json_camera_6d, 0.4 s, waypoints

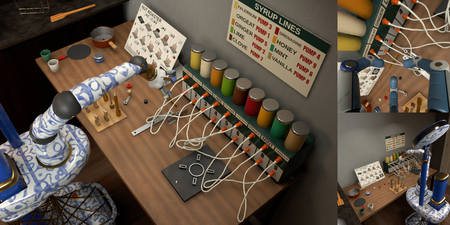R 0 -116 1508, 48 27 84, -65 75 13, 45, tips 0 -31 133, 26 15 132, -26 15 133. Base. Camera 1324, 0 -65 -76
{"arm": {"position": [0.000, -0.116, 1.508], "rotation": [0.588, 0.608, -0.533, -0.653, 0.746, 0.130], "gripper": 0.045, "thumb": [0.000, -0.031, 0.133], "index": [0.026, 0.015, 0.132], "middle": [-0.026, 0.015, 0.133]}, "base": [0.000, 0.000, 0.000]}

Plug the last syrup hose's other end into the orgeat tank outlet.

{"arm": {"position": [-0.005, -0.114, 1.504], "rotation": [0.591, 0.609, -0.529, -0.657, 0.744, 0.122], "gripper": 0.045, "thumb": [0.000, -0.031, 0.133], "index": [0.026, 0.016, 0.132], "middle": [-0.026, 0.015, 0.132]}, "base": [0.000, 0.000, 0.000]}
